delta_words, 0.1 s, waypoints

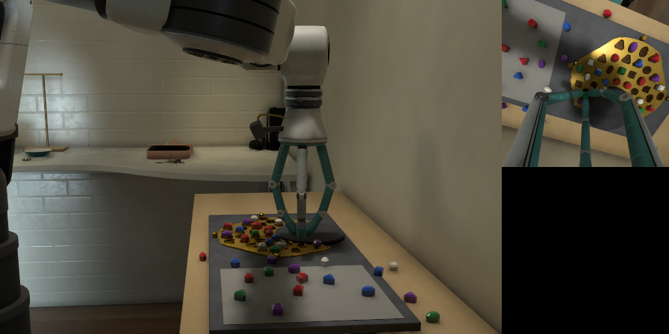R 85 256 846, 0 100 -1, 11 1 99, 10, tips 0 -12 199, 10 6 200, -10 6 200. Base. Camera 301, 0 17 98, 100 0 0

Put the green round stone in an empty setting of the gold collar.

R down 1 tipaway 0 close 10t500504499i494498498m505497498 B500500500
